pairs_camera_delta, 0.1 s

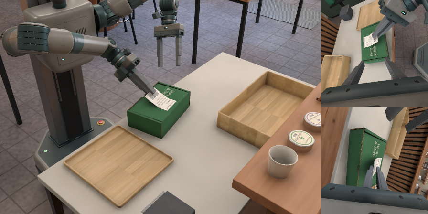R -38 -62 1423, 71 70 6, 52 -47 -71, 12. L 37 -188 1493, 1 100 5, -84 -2 54, 77. Base. Camera 927, -1 -80 -61

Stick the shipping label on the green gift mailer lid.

R: position x=-15 y=-18 z=-7 rotation rx=+3.2 ry=-3.9 rz=+5.0 | L: position x=+0 y=+0 z=+0 | base forward=+0 left=+0 turn_left=+0.0
